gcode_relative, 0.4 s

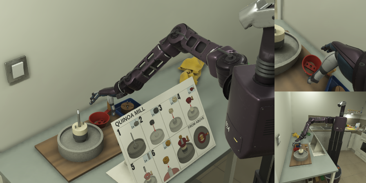R 435 -558 100, 28 5 -96, 72 -67 17, 81, tips 13 -17 100, 17 93 103, 3 96 101, -11 97 98, -23 93 82. Base. Camera 577 884 1175, -16 -81 -57, -98 19 1

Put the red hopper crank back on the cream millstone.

G91 G1 X-1.3 Y-2.3 Z-4.0 A-0.4 B0.5 C-1.1 S80.6
